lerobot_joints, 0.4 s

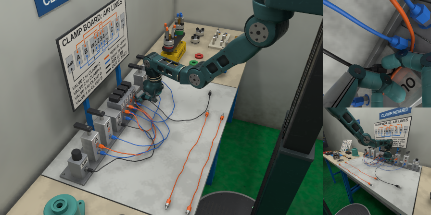R joints 17 33 57 -1 -101 -19, 587 -123 37, 49 6 -87, 87 1 49, 24, tips 0 28 103, 14 8 135, -15 8 135. Torso joints 792. Base. Camera 29 923 973, 31 -71 -64, -92 -40 0
{"j1.pos": 16.6, "j2.pos": 32.7, "j3.pos": 57.1, "j4.pos": -0.7, "j5.pos": -100.8, "j6.pos": -19.0, "grip.pos": 16, "thumb_x.pos": 0.0, "thumb_y.pos": 28.4, "thumb_z.pos": 103.2, "index_x.pos": 14.1, "index_y.pos": 8.1, "index_z.pos": 135.5, "middle_x.pos": -14.5, "middle_y.pos": 8.4, "middle_z.pos": 135.4, "t1.pos": 792.4, "forward.pos": 0.0, "left.pos": 0.0, "turn_left.pos": 0.0}

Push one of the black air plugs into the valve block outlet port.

{"j1.pos": 16.9, "j2.pos": 31.2, "j3.pos": 59.8, "j4.pos": -0.8, "j5.pos": -102.2, "j6.pos": -19.3, "grip.pos": 7, "thumb_x.pos": 0.0, "thumb_y.pos": 29.4, "thumb_z.pos": 105.0, "index_x.pos": 3.1, "index_y.pos": 2.2, "index_z.pos": 127.3, "middle_x.pos": -3.3, "middle_y.pos": 2.3, "middle_z.pos": 127.1, "t1.pos": 792.5, "forward.pos": 0.0, "left.pos": 0.0, "turn_left.pos": 0.0}
